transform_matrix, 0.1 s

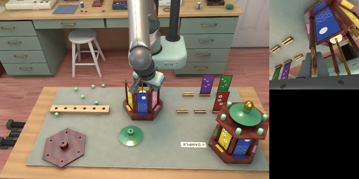R 466 27 168, -36 21 -91, -50 -86 0, 10. Camera 1188 8 820, -74 -6 -67, -5 100 -4
matrix: 0.786 -0.502 -0.360 0.466 -0.455 -0.865 0.212 0.027 -0.418 -0.003 -0.908 0.168; gripper: 0.010

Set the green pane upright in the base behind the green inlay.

matrix: 0.785 -0.502 -0.362 0.466 -0.455 -0.865 0.213 0.027 -0.420 -0.002 -0.908 0.176
